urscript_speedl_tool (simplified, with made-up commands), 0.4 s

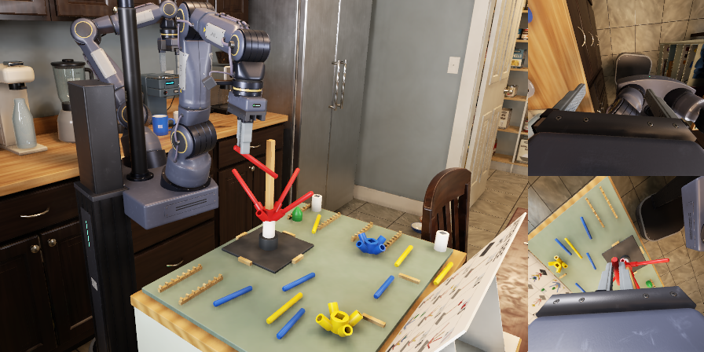R -42 265 941, -6 100 -2, -42 -1 91, 11. L -365 173 1726, 0 100 0, 66 0 -75, 110. Base. Camera 580, 1 33 94, 100 -2 0

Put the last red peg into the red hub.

right: speedl(in_tool([0.078, -0.020, 0.135, 0.07, 0.16, -0.68]), a=5)
right: rq_move(254)
left: speedl(in_tool([-0.001, 0.000, 0.000, 0.00, 0.00, 0.00]), a=5)
left: rq_move(0)
set_base([0.000, 0.000, 0.000])
